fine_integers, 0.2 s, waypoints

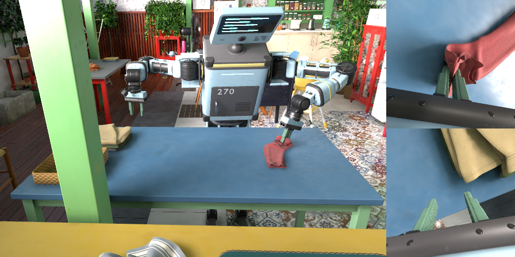R 160 -545 129, 1 -1 -100, -30 -95 0, 52. L 347 221 24, 9 -32 -94, 36 -87 33, 8. Base. Camera 1696 -282 663, -92 3 -38, 3 100 -2
16012,-54520,12908,30977,-4835,197,5196,34657,22131,2387,27473,5422,436,790,0,0,0

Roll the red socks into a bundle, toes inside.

16012,-54515,12906,30978,-4835,197,5196,34911,21909,3026,27597,5904,17,671,4,11,-4
